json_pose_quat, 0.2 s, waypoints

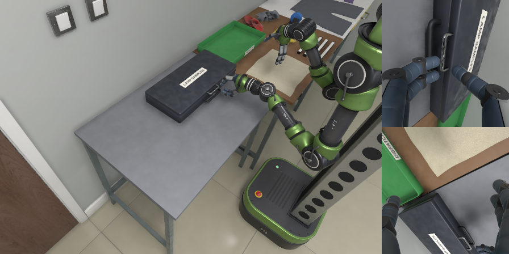R 478 -186 1022, 27 -14 -95, -85 43 -31, 126, tips 0 -75 145, 12 74 146, -12 74 146. L 560 117 913, 75 3 -66, 66 2 75, 16, tips 0 18 145, 12 -16 146, -12 -16 146. Base. Camera 115 1000 1761, 37 -52 -77, -77 -63 5
{"right": {"position": [0.478, -0.186, 1.022], "rotation": [0.081, -0.516, 0.842, -0.133], "gripper": 0.126, "thumb": [0.000, -0.075, 0.145], "index": [0.012, 0.074, 0.146], "middle": [-0.012, 0.074, 0.146]}, "left": {"position": [0.560, 0.117, 0.913], "rotation": [0.284, 0.635, 0.654, 0.296], "gripper": 0.016, "thumb": [0.000, 0.018, 0.145], "index": [0.012, -0.016, 0.146], "middle": [-0.012, -0.016, 0.146]}, "base": [0.000, 0.000, 0.000]}

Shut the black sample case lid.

{"left": {"position": [0.559, 0.116, 0.914], "rotation": [0.283, 0.636, 0.655, 0.293], "index": [0.012, -0.016, 0.147], "middle": [-0.012, -0.015, 0.146]}}
